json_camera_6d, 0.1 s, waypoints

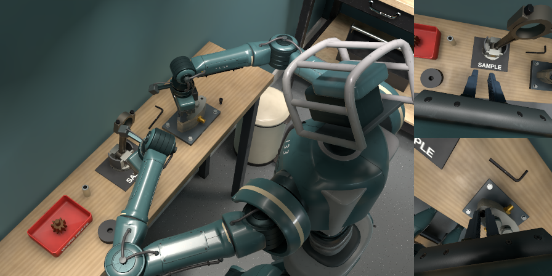R -78 -70 1574, -5 58 81, -32 -78 54, 12. L -195 66 1391, -39 26 88, 65 -60 46, 22. Base. Camera 1320, 4 -58 -81
{"right": {"position": [-0.078, -0.070, 1.574], "rotation": [-0.947, 0.230, -0.224, -0.317, -0.778, 0.542], "gripper": 0.012}, "left": {"position": [-0.195, 0.066, 1.391], "rotation": [-0.653, -0.754, -0.068, 0.648, -0.604, 0.465], "gripper": 0.022}, "base": [0.000, 0.000, 0.000]}

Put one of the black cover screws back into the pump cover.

{"right": {"position": [-0.079, -0.069, 1.575], "rotation": [-0.999, -0.014, -0.051, -0.019, -0.811, 0.585], "gripper": 0.000}, "left": {"position": [-0.195, 0.066, 1.391], "rotation": [-0.654, -0.754, -0.068, 0.648, -0.604, 0.465], "gripper": 0.022}, "base": [0.000, 0.000, 0.000]}
